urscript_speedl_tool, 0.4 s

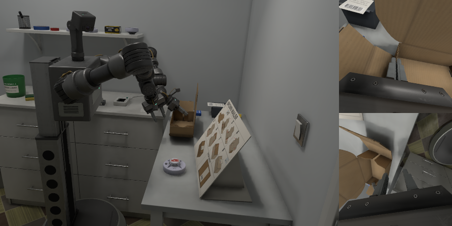R -32 501 1308, 30 89 35, -84 42 -34, 40. L 127 572 1581, 80 59 -10, -12 0 -99, 2. Base. Camera 628, 1 34 94, 100 -4 0

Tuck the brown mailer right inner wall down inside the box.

speedl(in_tool([0.166, 0.090, -0.027, 0.33, -0.01, -0.65]), a=5) # right
rq_move(162) # right
speedl(in_tool([0.000, 0.000, 0.000, 0.00, 0.00, 0.00]), a=5) # left
rq_move(254) # left
set_base([0.000, 0.000, 0.000])
